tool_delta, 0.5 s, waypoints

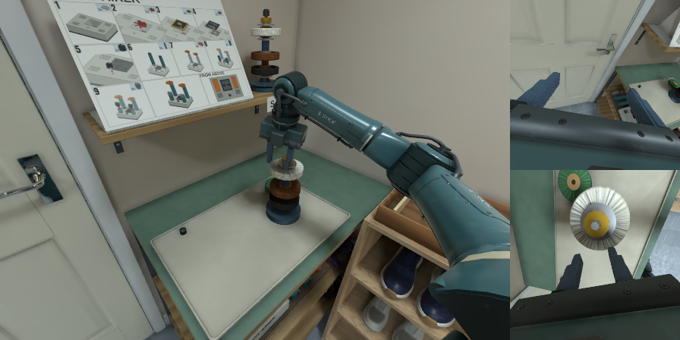R 66 317 549, -5 99 15, 89 12 -44, 43. L -530 124 9, -24 48 85, 95 -5 30, 110. Base. Head -27 32. Camera 552, 0 53 85, 100 0 0

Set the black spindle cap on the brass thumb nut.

R396475546530521444500 L500500500 B500500500
